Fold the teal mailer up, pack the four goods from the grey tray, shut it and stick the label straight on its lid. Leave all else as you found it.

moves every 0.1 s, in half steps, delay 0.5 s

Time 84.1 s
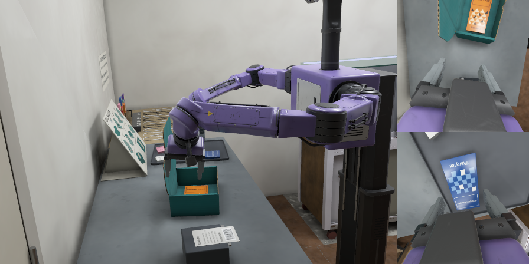C517 R498646672501600501505499600093e569575713 L482613505489590541599513500080e571570469

R500504498500500500460
R500500500500500500460
R500500500500500500490
R500492500500500500490
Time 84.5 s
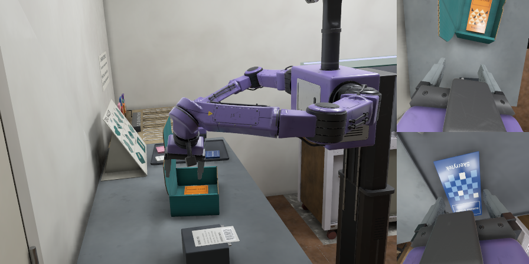C517 R498657672501600501505499600093e567578712 L482613505489590541599513500080e571570469

R500448498500498500490
R501400494500494500500
R503374476500476500500
R507376456500454500500
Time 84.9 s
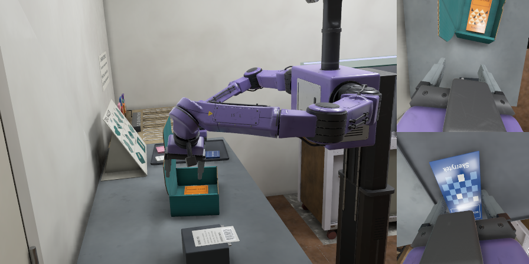C517 R498660672501600501505499600083e567578712 L483613505489590541599513500080e571570469

R509404433500434498500
R509436414500424498500
R509464396500420498500e451494473
R508480382500418498500e440500463
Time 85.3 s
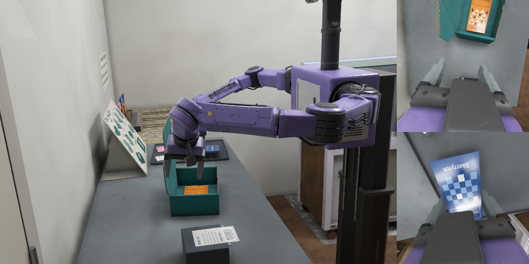C517 R498650672500600500502500600082e568577712 L482613505489590541599513500080e571570469

R511492372498418500500e432506455
R510496366498418500500
R509500360498420500500
R503500356498422500500
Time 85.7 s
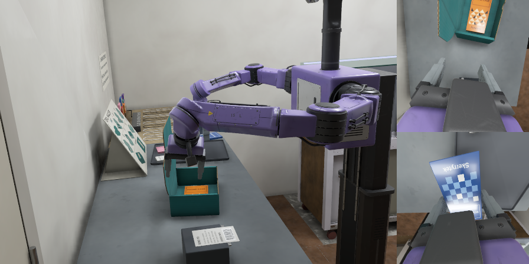C517 R500634660501600501465500593082e567573711 L483613505489590541599513500080e571570469

R495502353498432500500e417506407
R486504350498444500500e421510395
R478504349498458500500e426512382
R472504348498466502500e437512373
